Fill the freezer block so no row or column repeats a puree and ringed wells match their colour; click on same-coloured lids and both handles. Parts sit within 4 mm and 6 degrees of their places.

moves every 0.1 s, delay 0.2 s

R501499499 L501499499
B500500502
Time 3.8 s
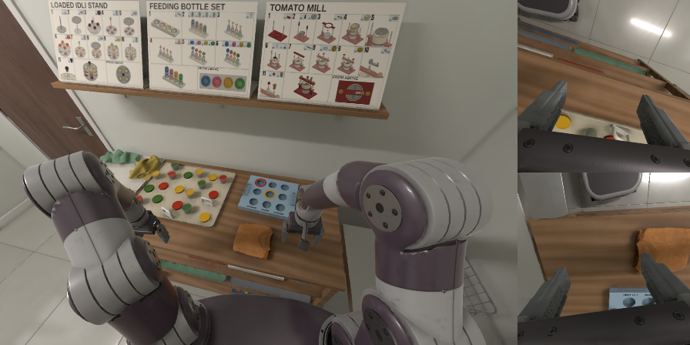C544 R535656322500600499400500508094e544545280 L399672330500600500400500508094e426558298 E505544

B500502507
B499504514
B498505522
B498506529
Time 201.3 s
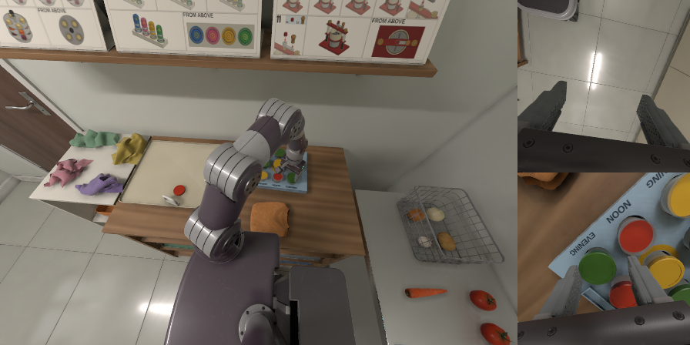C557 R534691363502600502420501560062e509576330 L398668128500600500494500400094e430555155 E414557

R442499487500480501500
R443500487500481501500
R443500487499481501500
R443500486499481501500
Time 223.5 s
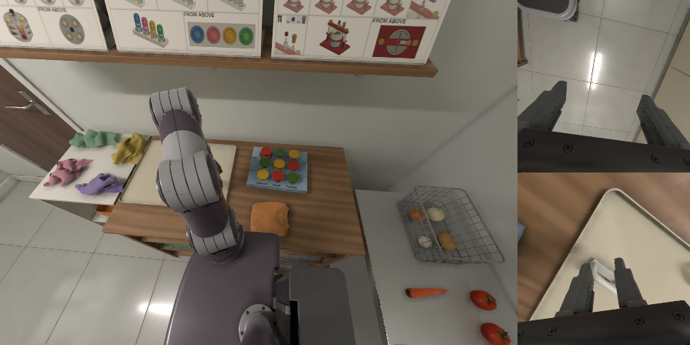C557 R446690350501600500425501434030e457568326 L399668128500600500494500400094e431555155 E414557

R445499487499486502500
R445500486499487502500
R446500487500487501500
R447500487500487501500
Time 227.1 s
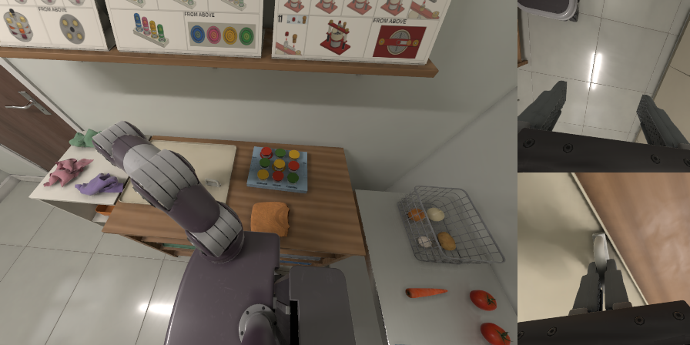C557 R396698338500600500459500409010e425579316 L399668128501600500494500400094e432555155 E414557

R539470520499514500500
R546481524499516499500
R549490525500518499500
R549494526500519499500
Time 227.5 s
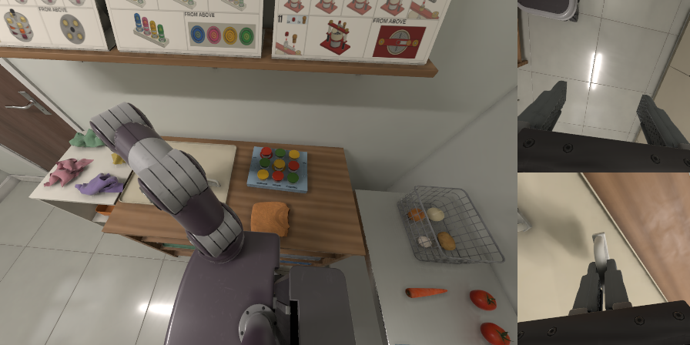C557 R408685345499600500444499417010e436568319 L399668128501600500494501400094e431555155 E414557

R550497526500518499500
R550498526500518499500
R550499525501519499500
R551500525501519499500
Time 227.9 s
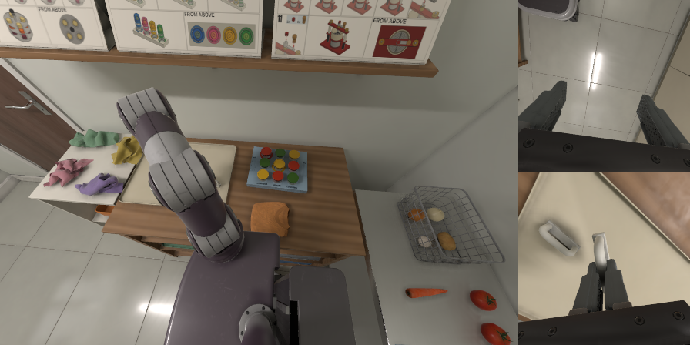C557 R428683355499600499425499434010e448566325 L399668128501600500494500400094e431555155 E414557

R551500525500519499500
R550499526500518499500
R550499526500518499500
R550499526501519499500
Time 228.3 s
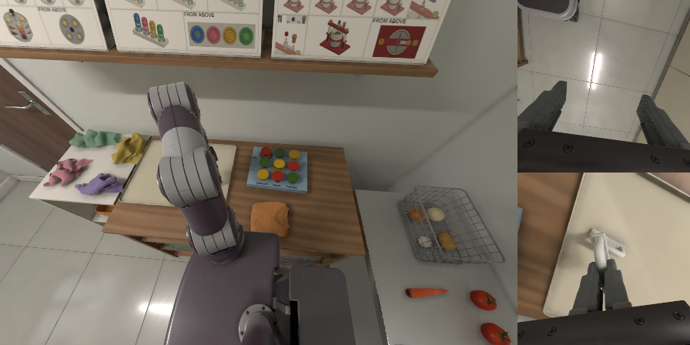C557 R449683366499600499410499457010e460567331 L399668128501600500494501400094e431555155 E414557

R550499525501519499500
R550499525500519499500
R550500525500519499500
R549501524500518499500
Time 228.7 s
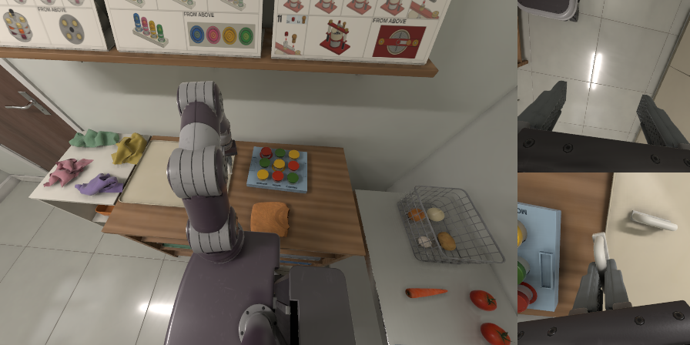C557 R469683377499600500401499483010e472570336 L399668128500600500494500400094e431555155 E414557

R544504522501516499500
R536506518501513499500
R524509512501509499500
R513511506501505499500
